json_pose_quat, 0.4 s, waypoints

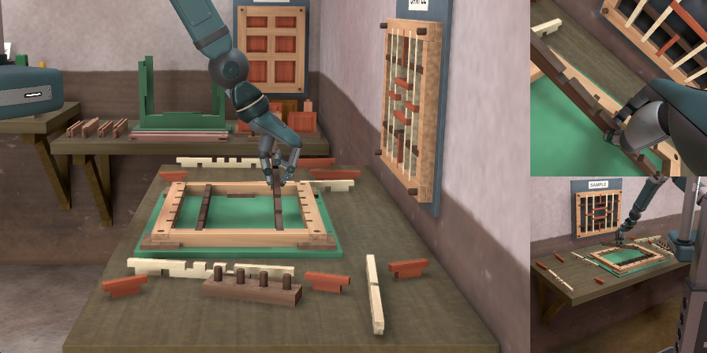R 470 419 85, -13 -1 -99, 79 60 -11, 0, tips 16 37 124, 17 58 125, 6 45 63. Base. Camera 1269 -735 413, -57 79 -22, 81 58 1
{"arm": {"position": [0.470, 0.419, 0.085], "rotation": [0.058, -0.447, -0.892, 0.032], "gripper": 0.000, "thumb": [0.016, 0.037, 0.124], "index": [0.017, 0.058, 0.125], "middle": [0.006, 0.045, 0.063]}, "base": [0.000, 0.000, 0.000]}

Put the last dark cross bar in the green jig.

{"arm": {"position": [0.468, 0.422, 0.046], "rotation": [0.062, -0.456, -0.888, 0.025], "thumb": [0.018, 0.050, 0.120], "index": [0.019, 0.044, 0.119], "middle": [0.006, 0.044, 0.063]}}
